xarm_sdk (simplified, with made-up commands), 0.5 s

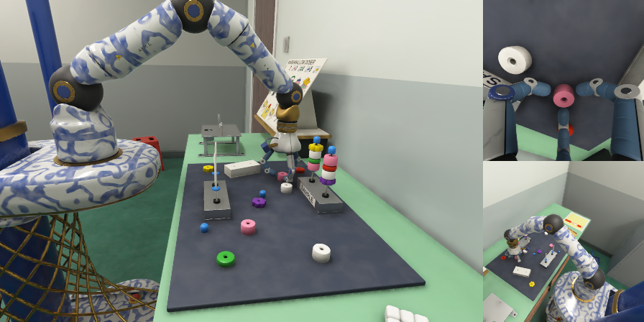R 602 26 20, 0 0 -100, -8 100 0, 43, tips 0 -30 133, 26 14 133, -26 15 133. Base. Camera 361 -712 353, 14 93 -35, 99 -14 2
arm.set_servo_cartesian([601.6, 25.9, 20.3, 179.8, -0.2, -175.6])
arm.set_gripper_position(260)
arm.move_thumb(0.0, -29.7, 132.9)
arm.move_index(25.8, 14.4, 132.9)
arm.move_middle(-25.8, 15.0, 132.6)
base.move(0.0, 0.0, 0.0)

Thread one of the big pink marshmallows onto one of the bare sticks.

arm.set_servo_cartesian([601.8, 25.9, 18.1, 179.8, -0.2, -175.6])
arm.set_gripper_position(176)
arm.move_thumb(0.0, -22.7, 132.0)
arm.move_index(18.8, 10.8, 131.6)
arm.move_middle(-19.1, 10.9, 131.7)
base.move(0.1, -0.1, 0.0)
